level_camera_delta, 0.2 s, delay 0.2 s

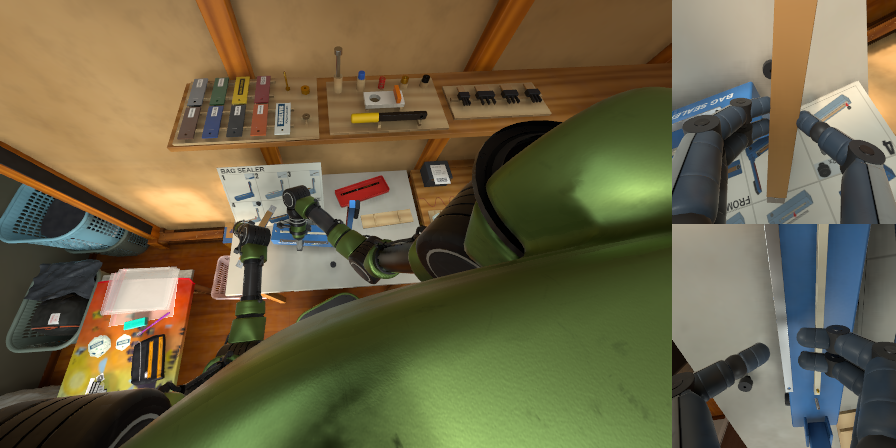R -140 897 331, 0 100 1, 5 -1 100, 23, tips 0 -21 130, 12 19 131, -12 19 131. L -330 864 331, -7 97 23, -89 -16 44, 19, tips 0 19 144, 12 -18 146, -12 -18 146. Base. Head -27 66. Camera 997, 0 91 41, 100 0 0

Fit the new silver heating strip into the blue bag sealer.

R501500509499500500495t500502500i500498500m500498500 L500500500500500500485t500471486i500524490m500526488
